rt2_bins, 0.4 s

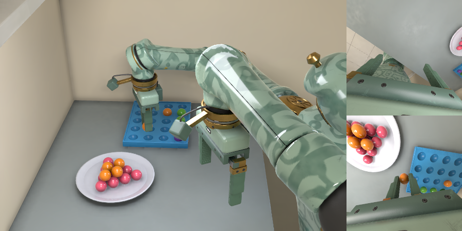R 395 -540 101, -1 -1 -100, -6 -100 1, 24. L 407 -66 281, 0 0 -100, 0 -100 0, 110. Base. Camera 704 502 813, -30 -79 -53, -93 36 -1

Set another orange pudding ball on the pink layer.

0 177 185 125 128 127 82 202 128 128 128 128 128 128 0 128 128 128
